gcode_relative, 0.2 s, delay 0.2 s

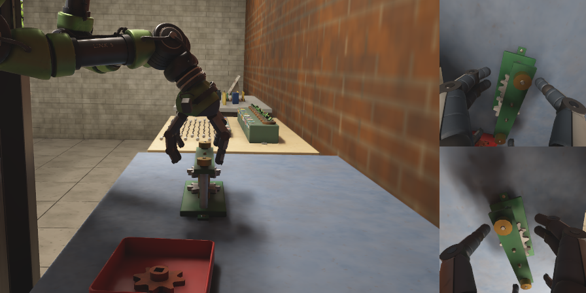R 364 -93 125, 0 1 -100, -98 17 0, 75, tips 0 -48 146, 12 44 147, -12 44 147. L 362 97 125, 0 0 -100, 98 17 0, 75, tips 0 47 145, 12 -45 146, -12 -45 146. Base. Camera 387 -1014 320, 3 98 -18, 100 -2 2

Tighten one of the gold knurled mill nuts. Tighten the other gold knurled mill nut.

T1 G91 G1 X0.1 Y0.6 Z-0.2 A0.0 B0.0 C0.0 S72.6
T2 G91 G1 X-0.1 Y0.6 Z0.0 A0.0 B0.0 C0.0 S73.5
M100 (base) -0.3 0.1 0.0
